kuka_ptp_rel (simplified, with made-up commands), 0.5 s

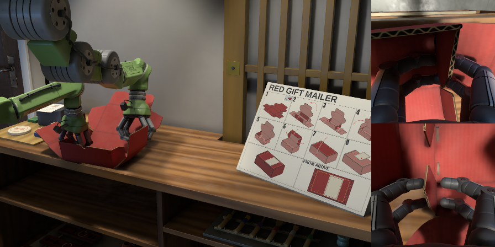R joints -14 43 21 20 45 -130 -32, 565 -87 46, -32 -12 -94, -6 99 -10, 22, tips 18 -19 130, 18 19 130, -18 19 130, -18 -19 130. L joints -18 -14 48 67 31 -119 -36, 481 111 9, 12 13 -98, 4 99 14, 0, tips 19 12 132, 18 -3 128, -18 -3 128, -18 7 129. Torso joints 753. Base. Camera -592 -930 572, 83 46 -31, 48 -88 -2

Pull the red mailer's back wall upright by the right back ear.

R: PTP_REL {A1 0.02, A2 -0.05, A3 0.05, A4 0.01, A5 0.02, A6 -0.02, A7 0.00}
R: GRIP(7.0)
R: SET_thumb({thumb_x 0.0, thumb_y 6.0, thumb_z 0.5})
R: SET_index({index_x 0.0, index_y -6.7, index_z 0.2})
R: SET_middle({middle_x 0.0, middle_y -6.6, middle_z 0.2})
R: SET_ring({ring_x 0.0, ring_y 6.6, ring_z 0.2})
